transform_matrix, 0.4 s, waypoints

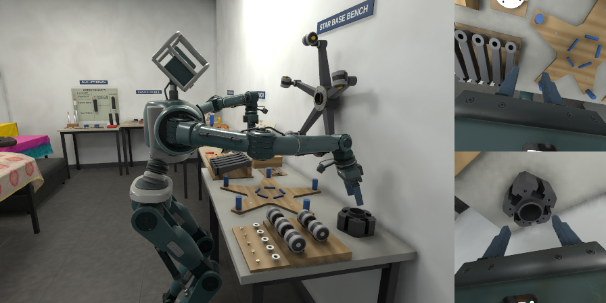R 656 -386 120, 32 -8 -94, 25 97 0, 78. L 430 203 245, 1 0 -100, 1 -100 0, 42. Base. Camera 53 -1190 500, 17 96 -23, 99 -17 0
right matrix: -0.912 0.251 0.324 0.656 0.237 0.968 -0.081 -0.386 -0.334 0.003 -0.943 0.120; gripper: 0.078
left matrix: 1.000 0.013 0.012 0.430 0.013 -1.000 -0.004 0.203 0.012 0.004 -1.000 0.245; gripper: 0.042
base: 0.000 0.000 0.000

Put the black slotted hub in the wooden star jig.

right matrix: -0.907 0.254 0.337 0.667 0.241 0.967 -0.079 -0.389 -0.346 0.009 -0.938 0.104
left matrix: 1.000 0.022 0.001 0.373 0.022 -1.000 0.005 0.332 0.002 -0.005 -1.000 0.191
